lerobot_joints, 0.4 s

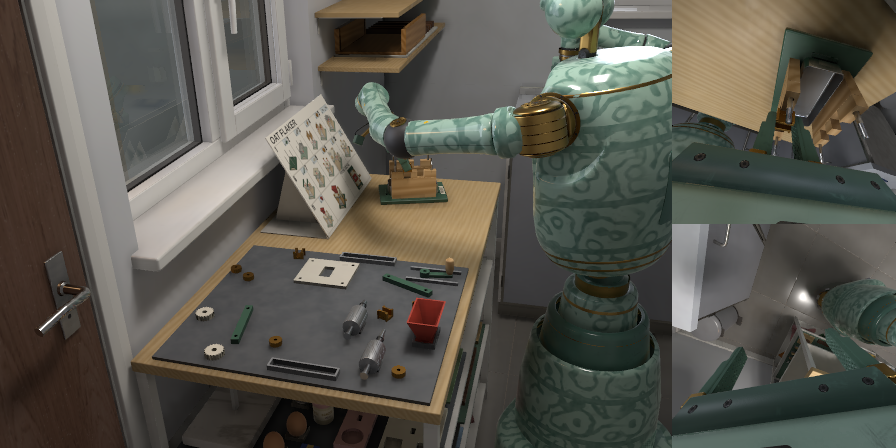R joints 115 101 -87 124 -131 133 -84, 323 -464 209, 1 0 -100, -86 50 0, 110. L joints 88 13 -73 59 139 -121 -53, 551 52 112, -33 -28 -90, 64 -77 0, 23. Torso joints 264. Base. Camera -472 1500 772, 60 -67 -43, -76 -65 -5
{"right_j1.pos": 115.4, "right_j2.pos": 100.6, "right_j3.pos": -87.5, "right_j4.pos": 124.4, "right_j5.pos": -131.3, "right_j6.pos": 132.8, "right_j7.pos": -83.8, "right_grip.pos": 100, "left_j1.pos": 87.9, "left_j2.pos": 13.4, "left_j3.pos": -73.0, "left_j4.pos": 59.4, "left_j5.pos": 138.9, "left_j6.pos": -120.7, "left_j7.pos": -52.9, "left_grip.pos": 21, "t1.pos": 264.4, "forward.pos": 0.0, "left.pos": 0.0, "turn_left.pos": 0.0}

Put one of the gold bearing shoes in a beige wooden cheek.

{"right_j1.pos": 115.4, "right_j2.pos": 100.6, "right_j3.pos": -87.5, "right_j4.pos": 124.4, "right_j5.pos": -131.3, "right_j6.pos": 132.8, "right_j7.pos": -83.8, "right_grip.pos": 100, "left_j1.pos": 87.7, "left_j2.pos": 13.2, "left_j3.pos": -73.1, "left_j4.pos": 59.5, "left_j5.pos": 138.2, "left_j6.pos": -120.3, "left_j7.pos": -52.9, "left_grip.pos": 0, "t1.pos": 264.3, "forward.pos": 0.0, "left.pos": 0.0, "turn_left.pos": 0.0}
